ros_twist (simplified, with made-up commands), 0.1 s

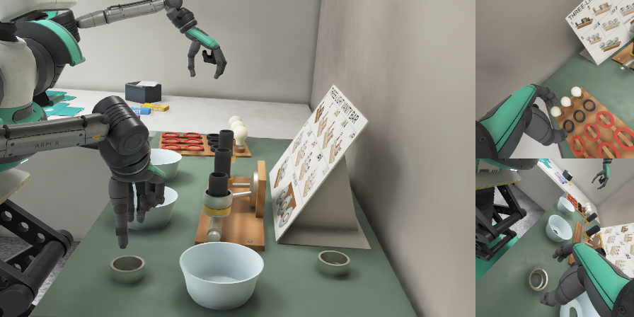R 367 -186 91, 2 0 -100, 0 100 0, 77, tips 15 1 125, 24 93 126, 6 93 125, -10 40 66, -22 39 60. L 421 606 228, 0 0 -100, -100 6 0, 55, tips 15 -11 124, 23 -82 125, 7 -81 125, -10 -40 66, -21 -39 59. Base. Camera 534 -945 457, 0 95 -30, 100 2 6

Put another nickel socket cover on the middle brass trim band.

right_twist: {linear: {x: -0.007, y: 0.000, z: -0.076}, angular: {x: -0.02, y: 0.06, z: 0.30}}
right_gripper: {position: 0.077}
right_thumb: {thumb_x: 0.000, thumb_y: 0.000, thumb_z: 0.000}
right_index: {index_x: 0.000, index_y: 0.000, index_z: 0.000}
right_middle: {middle_x: 0.000, middle_y: 0.000, middle_z: 0.000}
right_ring: {ring_x: 0.000, ring_y: 0.000, ring_z: 0.000}
right_little: {little_x: 0.000, little_y: 0.000, little_z: 0.000}
left_twist: {linear: {x: 0.000, y: 0.000, z: 0.000}, angular: {x: 0.00, y: 0.00, z: 0.00}}
left_gripper: {position: 0.056}
left_thumb: {thumb_x: 0.000, thumb_y: 0.000, thumb_z: 0.000}
left_index: {index_x: 0.000, index_y: 0.000, index_z: 0.000}
left_middle: {middle_x: 0.000, middle_y: 0.000, middle_z: 0.000}
left_ring: {ring_x: 0.000, ring_y: 0.000, ring_z: 0.000}
left_little: {little_x: 0.000, little_y: 0.000, little_z: 0.000}
cmd_vel: {linear: {x: 0.000, y: 0.000}, angular: {z: 0.00}}
